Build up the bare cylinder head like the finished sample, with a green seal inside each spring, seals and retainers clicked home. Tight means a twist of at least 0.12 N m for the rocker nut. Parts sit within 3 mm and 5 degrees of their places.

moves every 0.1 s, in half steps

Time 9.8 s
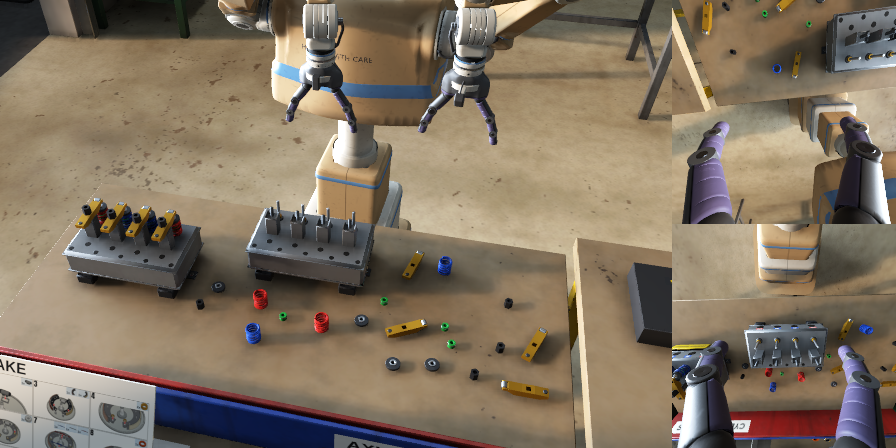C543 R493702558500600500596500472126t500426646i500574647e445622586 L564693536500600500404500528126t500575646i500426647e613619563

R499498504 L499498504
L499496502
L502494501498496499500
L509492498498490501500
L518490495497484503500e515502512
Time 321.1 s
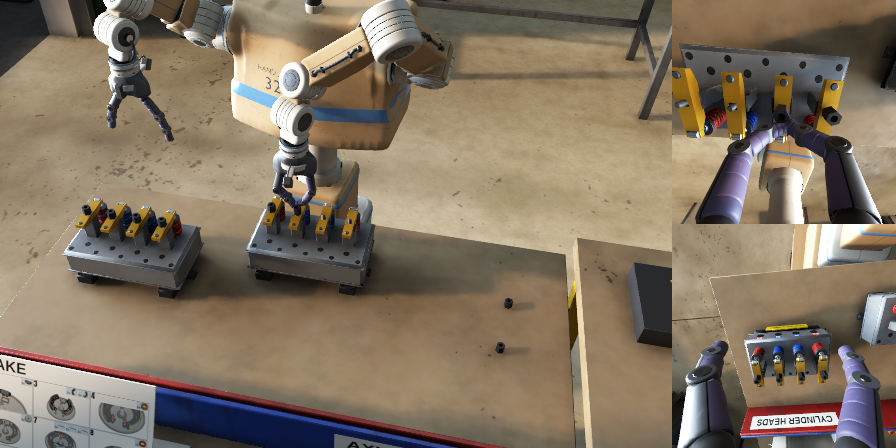C543 R391708559500600500594500467126t500426646i500574647e367635607 L479737530500600503400500510000t500508644i500499643e526634531

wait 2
L503498503500500500500
Lt500463470
Lt500464470i500545451
Lt500465470i500544451
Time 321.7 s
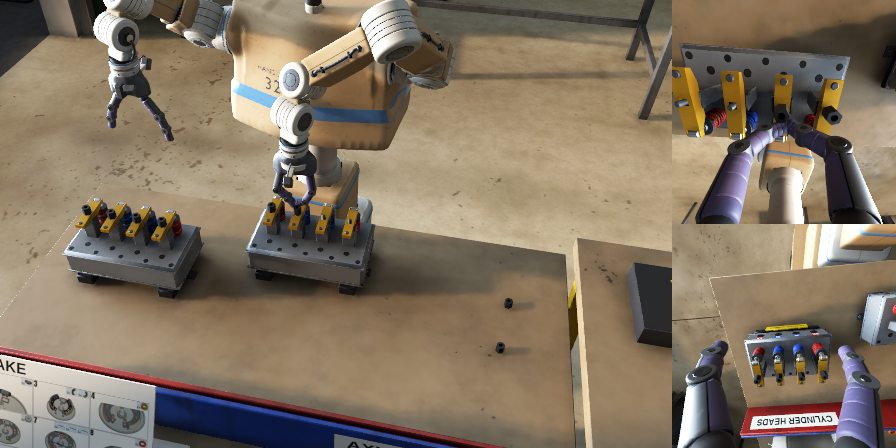C543 R391708559500600500594500467126t500426646i500574647e367635607 L479737531500600503400500510000t500509644i500500643e526634531

Lt500467472i500542455
Lt500481486i500525478
Lt500505498i500493499
Lt500517503i500474505
Lt500517503i500474506
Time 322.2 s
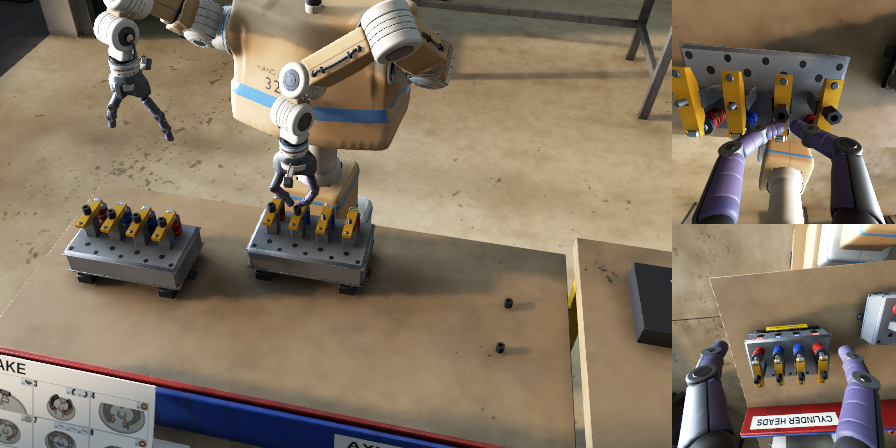C543 R391708559500600500594500467126t500426646i500574647e367635607 L479737531500600503400500510016t500519644i500487645e526634531

Lt500511503i500481505
L502498499500498500500i500494501
L502498492498494501500t500499501
L503498488498488501500i500501499
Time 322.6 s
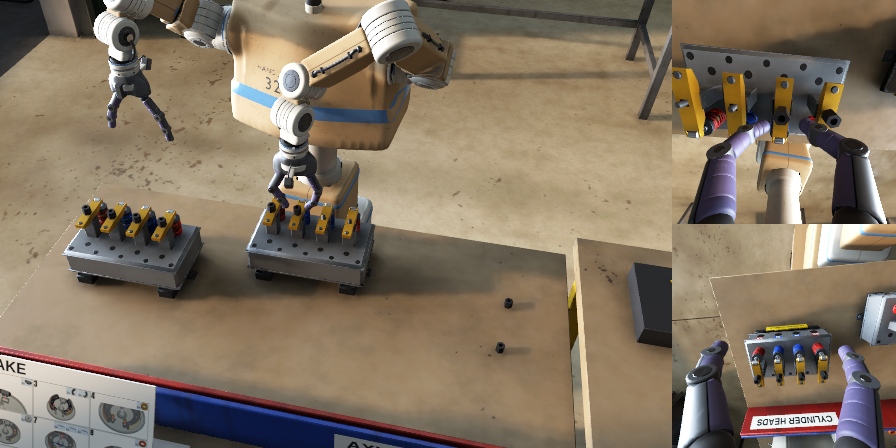C543 R391708559500600500594500467126t500426646i500574647e367635607 L479737529500600502400500507033t500525646i500475647e526634531

L504498486498484501500t500498500i500501500
L504498486498484501500i500501500
L503498488496486499500i500501500
L504498493498490499500t500499500
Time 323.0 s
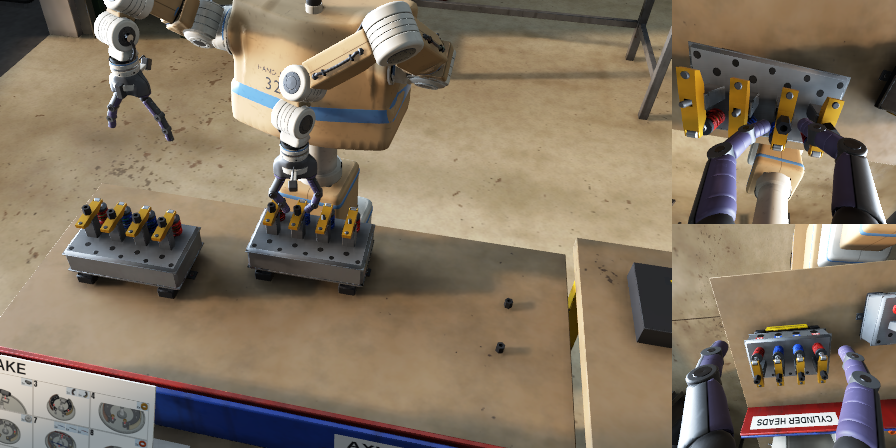C543 R391708559500600500594500467126t500426646i500574647e367635607 L479737526500600500400500496031t500524646i500476647e527634530

L503498497498494499500i500501500
Lt500499500i500501500
Lt500499500i500502500
hold
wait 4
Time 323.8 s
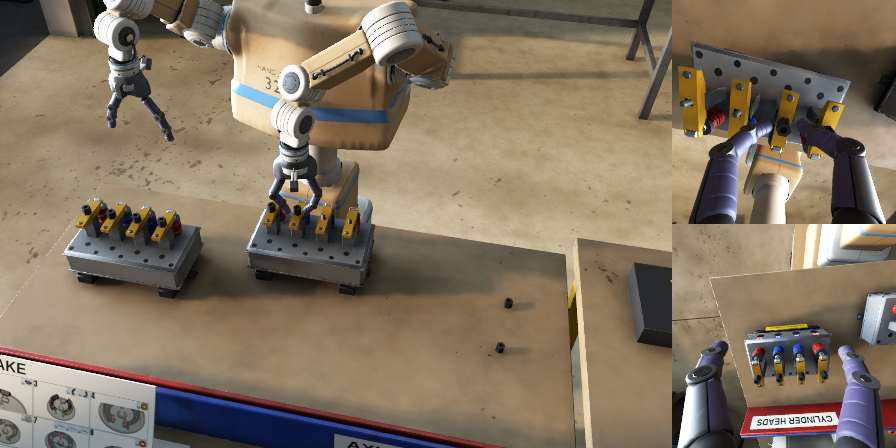C543 R391708559500600500594500467126t500426646i500574647e367635607 L479737526500600499400500494027t500522646i500479647e526634530

hold
L503498503500492500500
L503498505500482500500
L503498505499472502500
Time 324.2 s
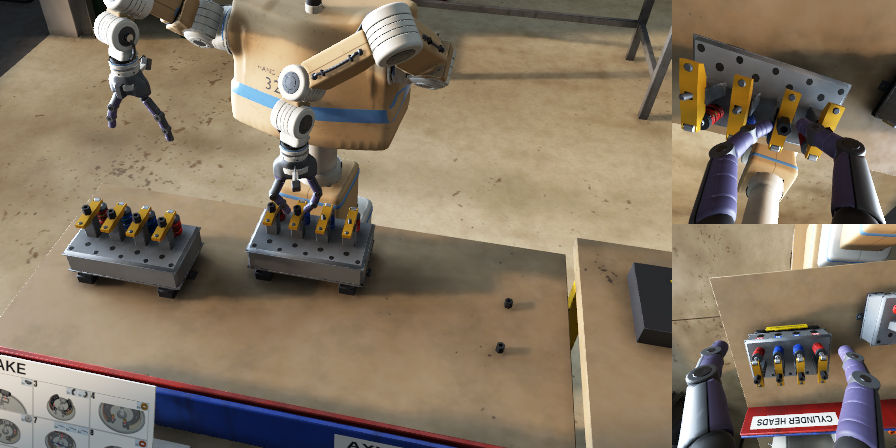C543 R391708559500600500594500467126t500426646i500574647e367635607 L479737526500600499401500486027t500522646i500479647e526635530

L503498505499462502500
L503498505500434500500
L501498502502406501500
L502498501502392501500e504516486
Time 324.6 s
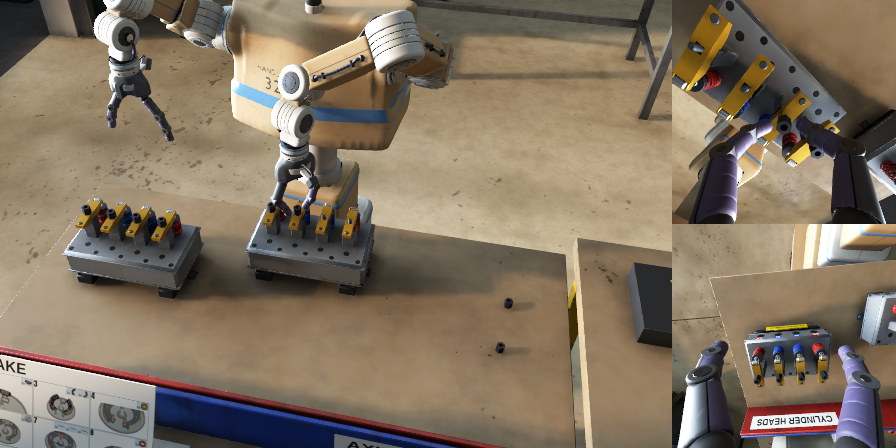C543 R391708559500600500594500467126t500426646i500574647e367635607 L479737527500600500422500437027t500522646i500479647e528637527

L504498501500390500500
L503498503500390500500
L501496502500390500500
L502498501500392500500e501516488
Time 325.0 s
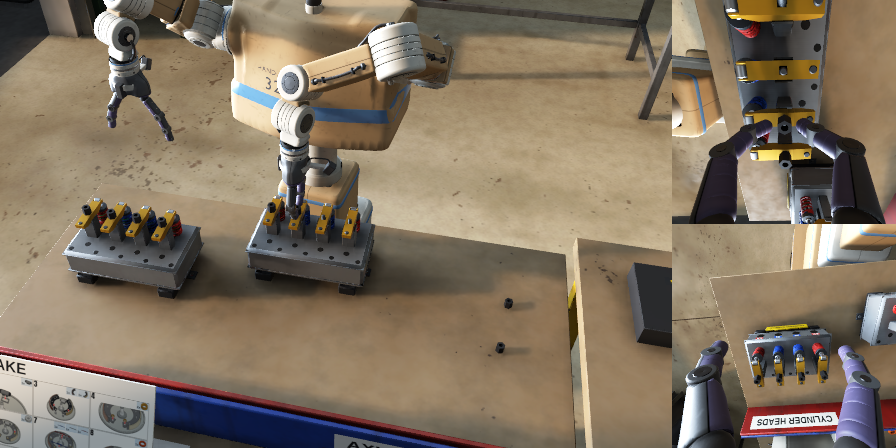C543 R391708559500600500594500467126t500426646i500574647e367635607 L479737527500600500481500402027t500522646i500479647e529640524

L502498501500390500500
L504498501500388500500
L504498501500388500500
L503498503499390502500e501518490
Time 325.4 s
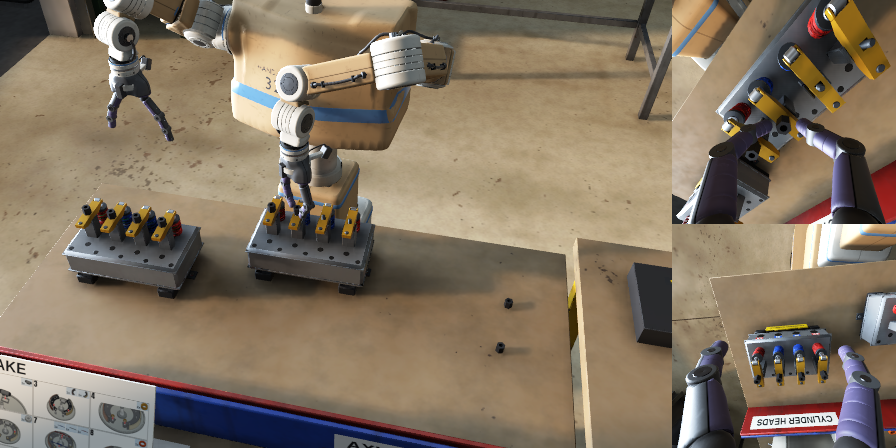C543 R391708559500600500594500467126t500426646i500574647e367635607 L479737527500600500565500424027t500522646i500479647e529644522

L501498502499388502500
L501498502500388500500
L504498501502390501500e500516492
L504498501500390500500
